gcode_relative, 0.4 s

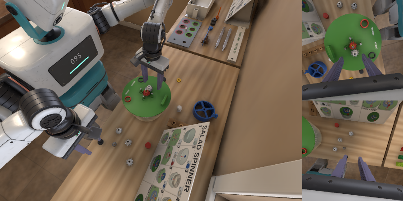R 352 -208 239, 0 0 -100, 5 -100 0, 40. L 380 154 183, 1 -1 -100, -100 10 -1, 66. Base. Camera 594 -219 745, -26 44 -86, 87 49 -1

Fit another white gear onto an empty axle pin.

T1 G91 G1 X10.6 Y57.8 Z-64.9
T2 G91 G1 X59.5 Y58.6 Z16.4 A-1.8 B0.0 C25.9 S128.0
